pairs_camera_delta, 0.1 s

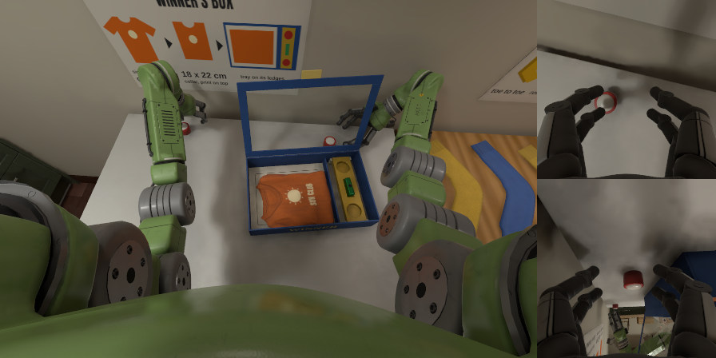R 278 -159 783, -64 40 66, 8 88 -46, 75, tips 18 -45 146, 18 45 146, -18 46 147, -18 -46 146. L -279 -220 784, -5 8 100, 99 -12 6, 64, tips 18 40 147, 18 -40 146, -18 -40 147, -18 40 147. Base. Camera 674, 0 -44 -90

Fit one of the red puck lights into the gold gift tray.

R: position x=-20 y=+2 z=+1 rotation rx=-0.1 ry=-0.1 rz=+0.1 thumb thumb_x=+0 thumb_y=+0 thumb_z=+0 index index_x=+0 index_y=+0 index_z=+0 middle middle_x=+0 middle_y=+0 middle_z=+0 ring ring_x=+0 ring_y=+0 ring_z=+0 | L: position x=+0 y=+0 z=+0 rotation rx=+0.1 ry=+0.0 rz=+0.0 grip=+1 thumb thumb_x=+0 thumb_y=-1 thumb_z=+0 index index_x=+0 index_y=+0 index_z=+0 middle middle_x=+0 middle_y=+0 middle_z=+0 ring ring_x=+0 ring_y=+0 ring_z=+0 | base forward=+0 left=+0 turn_left=+0.0
